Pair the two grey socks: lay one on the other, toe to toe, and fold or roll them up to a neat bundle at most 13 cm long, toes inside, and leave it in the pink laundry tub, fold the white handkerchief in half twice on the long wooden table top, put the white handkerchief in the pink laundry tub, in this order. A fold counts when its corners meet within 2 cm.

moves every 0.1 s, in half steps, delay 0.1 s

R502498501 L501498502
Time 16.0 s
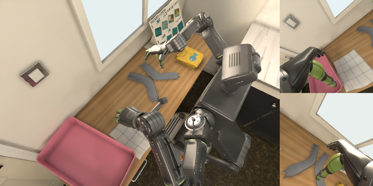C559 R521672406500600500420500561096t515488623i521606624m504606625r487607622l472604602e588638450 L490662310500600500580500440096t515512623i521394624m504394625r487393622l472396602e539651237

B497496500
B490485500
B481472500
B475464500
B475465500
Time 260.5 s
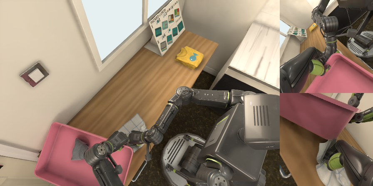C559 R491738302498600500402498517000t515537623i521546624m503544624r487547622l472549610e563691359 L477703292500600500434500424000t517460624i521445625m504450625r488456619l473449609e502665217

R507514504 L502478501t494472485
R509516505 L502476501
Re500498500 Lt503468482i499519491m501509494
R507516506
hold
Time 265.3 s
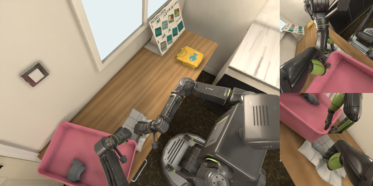C559 R499737316499600500402499518000t515538623i521547624m503544624r487547622l472549610e569691374 L479722302500600500435500424000t521457623i523444625m504451624r488456619l473449609e499670223

hold
hold
hold
R503496509
R503496520
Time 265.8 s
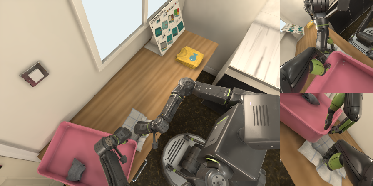C559 R499737316499600500402499518000t515538623i521547624m503544624r487547622l472549610e569691374 L479722303500600500435500424000t520457622i520444625m505450624r488456619l473449609e499670223

R501496523 L504498501
R502496521 L503502503
R502496521e508494515 L503508503
R502496521e507494512 L503510503
R502496513e504496507 L505512506
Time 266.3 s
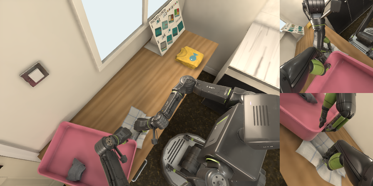C559 R499737321499600500402499518000t515538623i521547624m503544624r487547622l472549610e571691378 L479723303500600500435500424000t520456622i519444625m505450624r488456619l473449609e499670223

R503498505 L505514506
L505514504
L503512503t497473485i500522490m500504499
L503508503
L503504503
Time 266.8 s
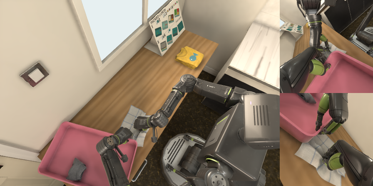C559 R499737323499600500402499518000t515538623i521547624m503544624r487547622l472549610e572690380 L480728304500600500435500424000t520456622i520444625m505450624r488456619l473449609e498672224

Li499523489
hold
hold
hold
R512482501502498509500
R523466500503496518500
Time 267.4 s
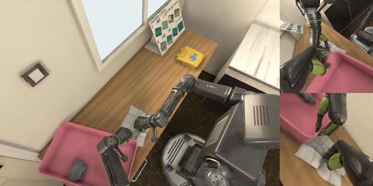C559 R499736323498600500402498517000t515538623i521547624m503544624r487547622l472549610e572690380 L480729304500600500435500424000t520456622i521444626m504450625r488456619l473449609e498672225

R527458487503494524500
R524458474503492526500 Li499524488
R521456463503490526500
R516456455503490526500
R509458448503492526500e483486478
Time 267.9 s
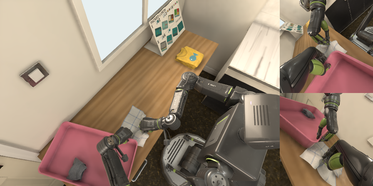C559 R504725316475597502404475510000t515538623i521547624m503544624r487547622l472549610e574689383 L480728304500600500435500424000t520456622i520444625m504450625r488456619l473449609e498672225

R503462447503492524500
R494466448502492521500
R489472453501494519500
R486476463500496515500
R487478473499498510500
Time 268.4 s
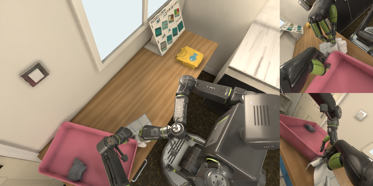C559 R502717303456590502410456503000t515539622i521547625m503544624r487547622l472549610e569687376 L480728304500600500435500424000t520456622i520444625m504450625r488456619l473449609e498672225

R492474483498500506500i497480490
R500470492
R504472499
R506474500e498480501
R506486500
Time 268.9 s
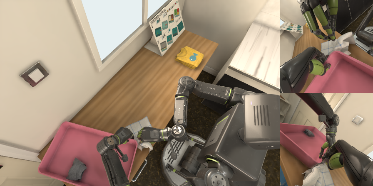C559 R500710300453588501412453503000t513543621i521545624m503544624r487547622l472549610e567685372 L480729304500600500435500424000t520456622i520444625m504450625r488456619l473449609e498672225

R504494501 Lt496473486
Ri498486492m502497496r500504500l500502500
Ri498487492l501504500
hold
Rt505522488
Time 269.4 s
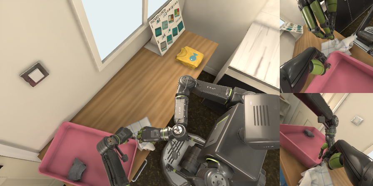C559 R500709300453588502412453503000t513545620i521548625m505547624r487551622l473552610e567683372 L480729304500600500435500424000t520456623i520444625m504450625r488456619l473449609e498672225

Rt504514493i499488495m499496498
Rt502506496i500493497m499499499 L501490496
Rt501497500i501497499m499502501 L501482490
Rt500490502i501502501m499504502 L500474485
L501472482
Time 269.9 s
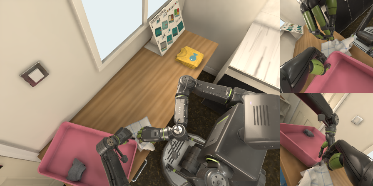C559 R500709300453588501412453503000t514542620i522548625m504548624r487551622l473553610e567683372 L480727303500600500435500424000t520456623i520444625m504450625r488456619l473449609e498672224

L501474484
Rt502510496i499493497m500497498 L501480488
Rt504524490i498486493m501493496 L501488496
Rt500497503i500503501m500501501
Rt500493504m500503502 L502496501
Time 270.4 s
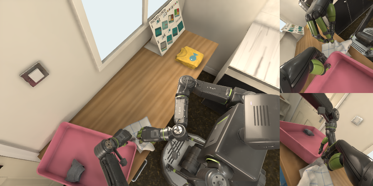C559 R500709300453588502412453503000t514545619i525545623m503548624r487551622l473553610e567683372 L479722300500600500435500424000t520457623i520444625m504450625r488456619l473449609e500671221

Rt500493504
R504498501t500494501i499508500m501510500r500508499l500508500
R509500513499504496500t500484500i500521500m501522501r500520501l499519500
R513502527499508489500t501479500i500525500m500525501r500523501l499523500
R519504541499510483500i499518499m500516499r501515500l500514500e509488519
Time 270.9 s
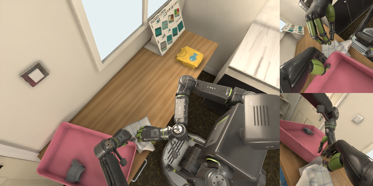C559 R501710302456590502410456505022t514528624i522564626m504566626r487565622l472566610e567683373 L479722300500600500435500424000t520457623i520444625m504450625r488456619l473449609e500671221

R523506550497514476500t501492501i499509499m500507499r500510499l501510499e511466526
R524508559495516474500r500505499e514462529 Lt495473485m500505497r501501500
R522512567496518472500e518472532
R514522573496520472500m500501500e519490533
R503532576495520474500 Le499498502
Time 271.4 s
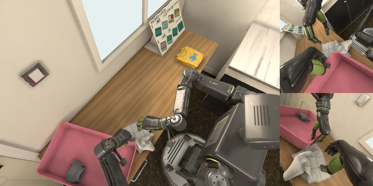C559 R507714317478597504405478520047t515515625i521578625m504577626r487578621l473580609e571677381 L479723300500600500435500424000t519457623i520444625m504450625r489456620l473449609e500671221

R495536574494518477500 Lm501506497
R491542564496516480500
R494548548496510484500
R497544530497506491500
R499538516
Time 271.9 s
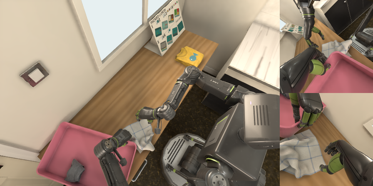C559 R506726334498600501406497534047t515516625i521578625m504578626r487578621l473580609e576681388 L479722300500600500435500424000t519457623i520444625m504450625r489456620l473449609e500670221

R501530511501500498500
R503516505
hold
R502498501
R502498501 Lm500505497r500502499
R502502499
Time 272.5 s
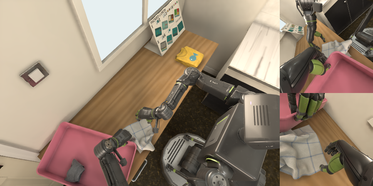C559 R506731336499600501406499534047t515516625i521578625m504578626r487578621l473580609e577685388 L479722300500600500435500424000t519457623i520444625m504450625r489456620l473449609e500670221

R501518490
R500536485
R501534490
R501522496
R502512499
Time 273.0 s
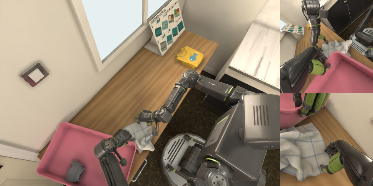C559 R505738334499600501406499534047t515516625i521578625m504578626r487578621l473580609e576689387 L479722300500600500435500424000t519457623i520444625m504450625r489456620l473449609e500670221

R502506501
R504504501
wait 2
Rt500506500i500495500m500494500r500495500l500495500
hold
Ri500495500m500494500r500495500l500495500
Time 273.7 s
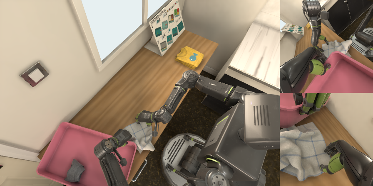C559 R505739334499600500406499534044t515517625i521575625m504575626r487576621l473577609e576690386 L479722300500600500435500424000t519457623i520444625m504450625r489456620l473449609e500670221

Rt500506500i500495500m500494500r500495500l500495500
Ri500495500m500494500r500495500l500495500
Rt500506500i500495500m500494500r500495500l500495500
Rt500507499i500495500m500494499r500495500l500495500
Rt501507499i500495500m500494499r500495500l500495500
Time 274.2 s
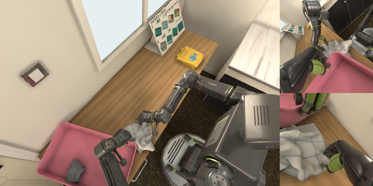C559 R505739333499600500406499534030t514521625i521568625m504566626r487568621l473569609e576690386 L479722300500600500435500424000t519457623i520444625m504450625r489456620l473449609e500670221

Rt501507500i500495500m500495500r500495500l500495500
Ri500495500m500496500r500495500l500495500
Rt500505500i500495500m500496500r500495500l500495500
Rt500507500i500495500m500495500r500495500l500495500
Rt500507499i500495500m500495500r500495500l500495500 Lt495474486i500523489r500503498
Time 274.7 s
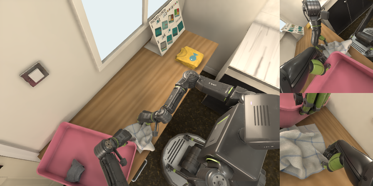C559 R505739334499600500406499534016t515528625i521560625m504558625r487560622l472561609e576690386 L479722300500600500435500424000t519457623i520444625m504450625r489456620l473449609e500670221

Rt500507500i500495500m500495500r500495500l500495500
Rt501506500i500495500m500495500r500495500l500495500
Rt501506500i500494500m500495500r500495500l500495500 Lr501501499
Rt501507500i500494500m500495500r500495500l500495500
Rt500507500i499494499m500496500r500495500l500495500
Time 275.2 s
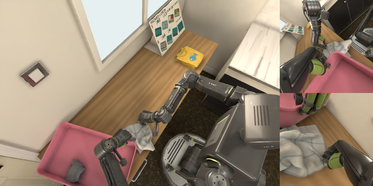C559 R505739334499600501406499534000t515536625i522552626m504550625r487552622l472553609e576690386 L479722300500600500435500424000t519457623i519444625m504450625r488456619l473449609e500670221

Rt500507500m500497500r500495500 Lr501503498
Rt501511497i499493498m501497499
Rt503524490i498486494m501493496
Rt505536482i497479490m501489494 Lr500502499
Rt505540479i498478489m501488493
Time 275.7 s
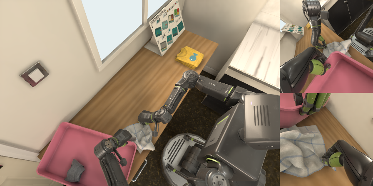C559 R505739333499600501406499534000t514537626i519549625m504548626r487547622l472549609e576690386 L479722300500600500435500424000t519457623i519444625m504450625r489456619l473449609e500670221

Rm501489494
Ri497480490
Rt505539480
R502502501
R502496501
R504488501
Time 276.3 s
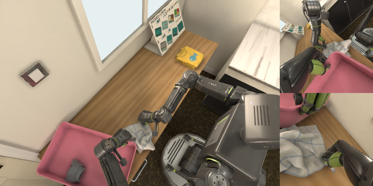C559 R505739334499600501406499534000t515538625i522549625m506549626r487547622l472549609e576690386 L479722300500600500435500424000t519457623i519444625m504450625r489456619l473449609e500670221

R507474504e502484507
R512462510e505476512
R516454517e509474517
R521450521e513474520
R524452524e515472521
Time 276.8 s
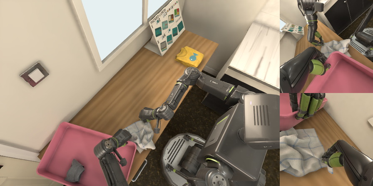C559 R507731336499600501406499534000t515538625i522549625m506549626r487547622l472549609e577685389 L479722300500600500435500424000t519457623i519444625m504450625r489456619l473449609e500670221

R523458521
R515476513
hold
hold
hold
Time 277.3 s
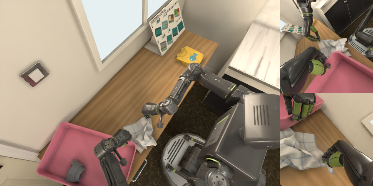C559 R511724340499600501406499534000t515538625i522549625m506549626r487547622l472549609e580681393 L479722300500600500435500424000t519457623i519444625m504450625r489456619l473449609e500670221

hold
hold
R514482508
R525464516499496502500
R527448514501494502500
R524438503501492504500
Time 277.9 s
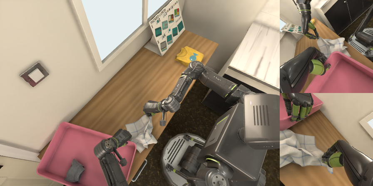C559 R514719342498600501405498532000t515538625i522549625m506549626r487547622l472549609e582679396 L479722300500600500435500424000t519457623i519444625m504450625r489456619l473449609e500670221

R515428486501490504500
R505422470501490504500
R491424460501492504500
R484428456501492504500e471454464
R481438457501490504500e475458465
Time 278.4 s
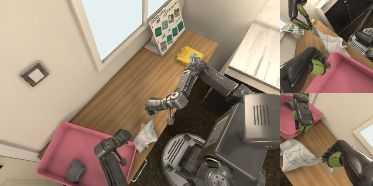C559 R514700335494600501403494524000t515538625i522549625m506549626r487547622l472549609e581670394 L479722300500600500435500424000t519457623i519444625m504450625r489456619l473449609e500670221

R484448462501490504500
R492470477
hold
R502498501
hold
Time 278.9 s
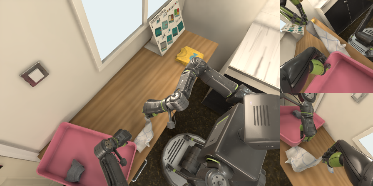C559 R511691329492600501402492519000t515538625i522549625m506549626r487547622l472549609e577663388 L479722300500600500435500424000t519457623i519444625m504450625r489456619l473449609e500670221

hold
hold
hold
hold
hold
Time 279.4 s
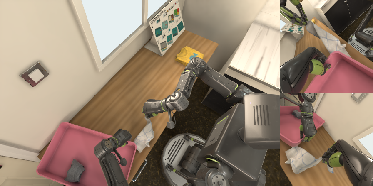C559 R511691329492600501402492519000t515538625i522549625m506549626r487547622l472549609e577663388 L479722300500600500435500424000t519457623i519444625m504450625r489456619l473449609e500670221

hold
Lm501505498r500503498
hold
hold
hold
hold
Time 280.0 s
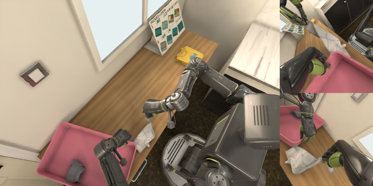C559 R511691329492600501402492519000t515538625i522549625m506549626r487547622l472549609e577663388 L479722300500600500435500424000t519457623i519444625m505450625r488456619l473449609e500670221

hold
hold
hold
hold
R492474479502496501500
R479454458502492501500
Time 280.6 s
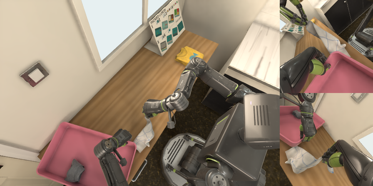C559 R511691329492600501402492519000t515538625i522549625m506549626r487547622l472549609e577663388 L479722300500600500435500424000t519457623i519444625m505450625r488456619l473449609e500670221

R476448455500490500500
R479452465500492500500e487462465
R487460480499494502500e500450477
R496466493499498502500e510452488
R501474502e512464495 L504496501
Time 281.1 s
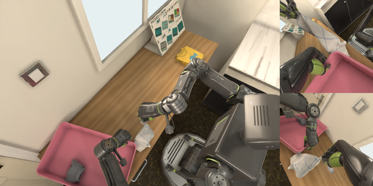C559 R505679319492600502401492512000t515539625i522549625m506549626r487547622l472549609e573653379 L479722300500600500435500424000t519457623i519444625m505450625r488456619l473449609e500670221

R505480504e509476498
R507486504e504488499
hold
hold
hold
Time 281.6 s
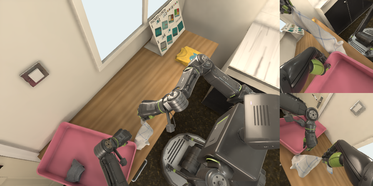C559 R505675320492600501401491512000t515539625i522549625m506549626r487547622l472549609e575647378 L479722300500600500435500424000t519457623i519444625m505450625r488456619l473449609e500670221

hold
hold
hold
hold
hold
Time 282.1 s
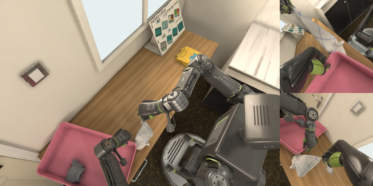C559 R505675320491600501401491512000t515539625i522549625m506549626r487547622l472549609e575647378 L479722300500600500435500424000t519457623i519444625m505450625r488456619l473449609e500670221

hold
hold
hold
hold
hold
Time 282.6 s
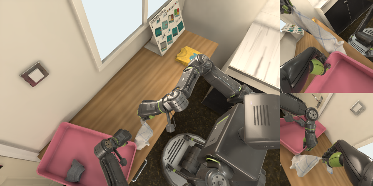C559 R505675320491600501401491512000t515539625i522549625m506549626r487547622l472549609e575647378 L479722300500600500435500424000t519457623i519444625m505450625r488456619l473449609e500670221

hold
hold
hold
hold
hold
